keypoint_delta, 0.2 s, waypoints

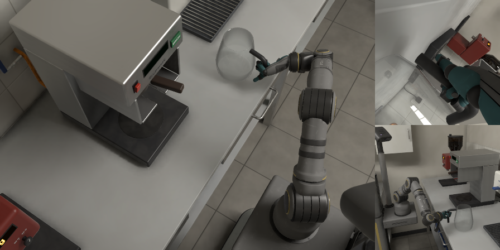R 196 1132 841, -73 16 66, -67 3 -74, 0, tips 55 81 66, 19 35 52, 5 37 45. Camera 1238, -2 88 47, 100 2 0

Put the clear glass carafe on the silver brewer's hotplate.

R500500500500498500500498500t499500501i500501495m500503499
